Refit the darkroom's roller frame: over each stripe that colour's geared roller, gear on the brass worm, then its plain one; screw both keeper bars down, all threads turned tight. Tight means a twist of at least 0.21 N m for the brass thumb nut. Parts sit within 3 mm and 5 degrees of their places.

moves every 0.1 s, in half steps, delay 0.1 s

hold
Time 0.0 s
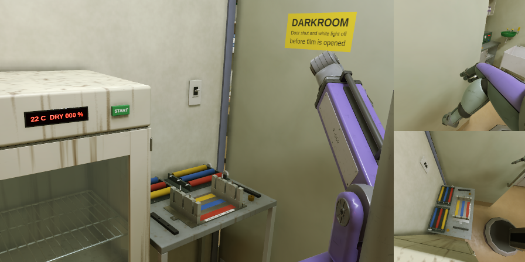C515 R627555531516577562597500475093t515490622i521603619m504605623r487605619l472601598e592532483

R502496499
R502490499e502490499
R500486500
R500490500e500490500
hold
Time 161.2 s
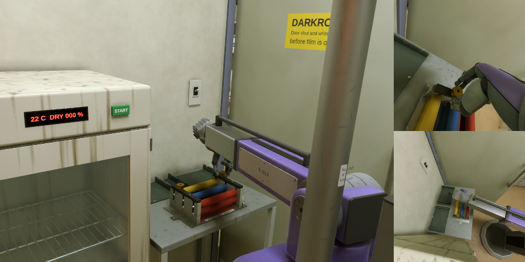C515 R531639583500600499587501550031t515523621i524569623m506569623r493529564l483531557e517587545

R502498499502384503500r499501506l500500509
R500496497502386503500t500501500m500501500l499501510
R500496497502386503500r500501503
R502496499502386503500r500501503l500501506
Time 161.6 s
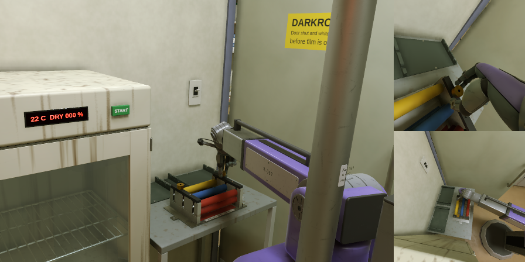C515 R531639582500600498517502599032t515524622i524571623m507571623r492530572l482531566e536587531

R502498499502386503500r500501503
R502498499502386503500r499501503l501501503
R502496499502386503500r499501502
R503496500501386504500r500500502
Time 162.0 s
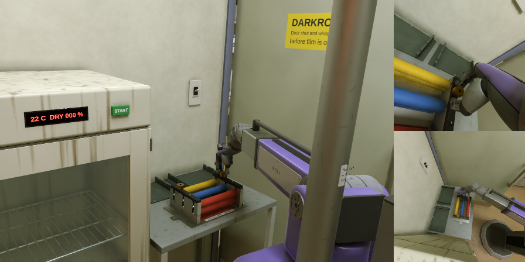C515 R531639582501600499444502583032t515524622i524571623m507571623r491532577l482532570e552587537

R502496499501384504500r500500501
R500496500501384504500
R502496499500384503500
R503498500497384502500
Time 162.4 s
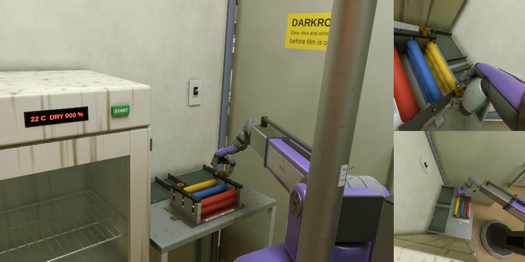C515 R531639582501600500404500528032t515524622i524571623m507571623r491532578l482532570e560587550

R502498499497386502500
R502498499498386501500
R502496499498386501500
R502496499498392501500
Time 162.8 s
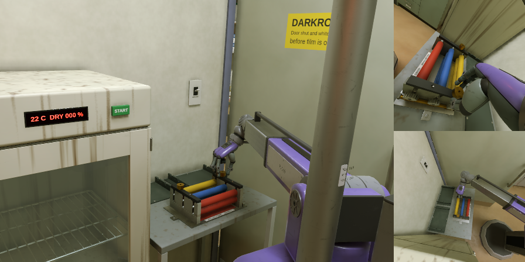C515 R531639582500600501412500453032t515524622i524571623m507571623r491532578l482532570e557588570

R502496499497428500500
R500496500497468500500
R502496499
hold
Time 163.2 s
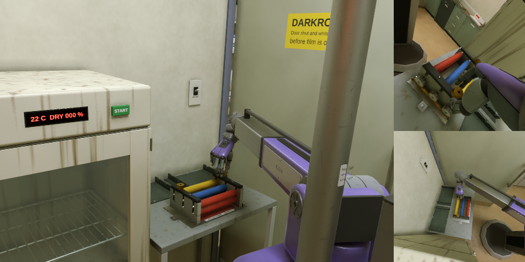C515 R531639582500600500438500421032t515524622i524571623m507571623r491532578l482532570e549588581

hold
Rt500503500i500498500m500497500
Rt500505500i500497500m500496500
Ri500496500m500496500
R500498497500502500500t500499500i500496500m500496500
Rt500501500i500501500m499500500
